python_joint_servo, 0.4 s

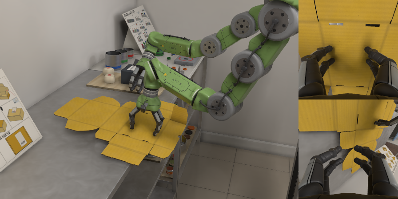R joints 16 50 -12 53 77 -112 -74, 665 -196 85, 16 64 -76, -14 77 62, 30, tips 18 -23 147, 18 22 146, -18 23 146, -18 -23 146. L joints -20 26 -12 93 41 -124 -117, 533 45 21, 12 0 -99, 99 0 12, 80, tips 18 48 147, 18 -47 147, -18 -45 147, -18 58 147. Torso joints 761. Base. Camera 114 1332 720, 28 -88 -39, -95 -31 3
right.servo_j([0.280, 0.874, -0.210, 0.919, 1.352, -1.954, -1.284])
right.gripper.move(0.030)
right.move_thumb(0.018, -0.023, 0.147)
right.move_index(0.018, 0.022, 0.146)
right.move_middle(-0.018, 0.023, 0.146)
right.move_ring(-0.018, -0.023, 0.146)
left.servo_j([-0.343, 0.446, -0.214, 1.622, 0.720, -2.168, -2.045])
left.gripper.move(0.080)
left.move_thumb(0.018, 0.048, 0.147)
left.move_index(0.018, -0.047, 0.147)
left.move_middle(-0.018, -0.045, 0.147)
left.move_ring(-0.018, 0.058, 0.147)
torso.move(0.761)
base.move(0.000, 0.000, 0.000)

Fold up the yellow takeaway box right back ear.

right.servo_j([0.236, 0.934, -0.259, 0.704, 1.236, -1.683, -1.515])
right.gripper.move(0.029)
right.move_index(0.018, 0.023, 0.146)
right.move_middle(-0.018, 0.023, 0.147)
right.move_ring(-0.018, -0.023, 0.147)
left.servo_j([-0.361, 0.367, -0.208, 1.707, 0.623, -2.058, -2.096])
left.gripper.move(0.062)
left.move_index(0.018, -0.035, 0.147)
left.move_middle(-0.018, -0.049, 0.148)
left.move_ring(-0.018, 0.049, 0.146)
